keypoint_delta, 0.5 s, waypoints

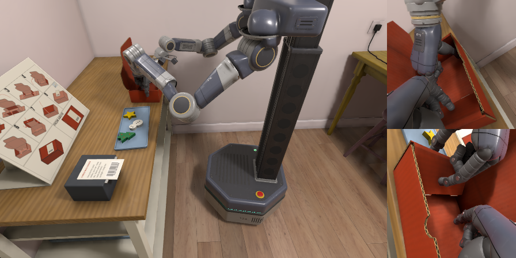R -240 537 1037, -12 98 13, -75 -1 -66, 72, tips 15 -13 122, 15 104 124, 6 44 75, -10 40 66, -21 39 60. L -231 496 909, 0 100 -6, 14 -6 -99, 24, tips 15 -18 124, 15 -71 126, 6 -44 75, -10 -40 67, -22 -39 59. Base. Camera 1310, -1 63 78, 100 2 0

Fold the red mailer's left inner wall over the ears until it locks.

R500512500492498492514500512t504505501i501488503m500500500r500500500l500500500 L495516520504490480511495431t501491499i501510498m500500497r500499497l501500498 B500500500
